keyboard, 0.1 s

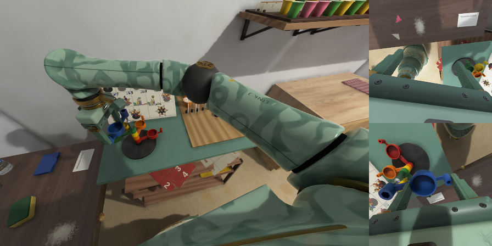R -249 337 267, 0 100 -1, -3 -1 -100, 83. L -472 230 72, 0 100 0, 11 0 99, 110. Base. Camera 577, 0 75 67, 100 0 0

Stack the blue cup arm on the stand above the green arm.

R> f4 x6
